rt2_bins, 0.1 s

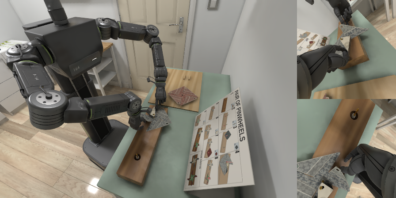R 475 -22 834, 4 64 -77, -5 -77 -64, 8, tips 13 25 104, 13 54 106, 5 37 62, -8 34 56, -18 33 50. L 463 171 810, 2 -4 -100, -49 87 -4, 0, tips 27 -66 80, 24 -93 101, 5 -34 54, -8 -31 49, -18 -31 46. Base. Camera 782 -376 1438, -43 60 -67, 84 54 -6

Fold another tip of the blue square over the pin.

0 128 132 130 133 127 128 229 128 128 128 128 128 128 128 128 128 128 128 128 128 128 128 128 128 128 128 128 128 255 128 128 128 128 129 129 128 128 128 128 128 128 128 128 128 128 128 128
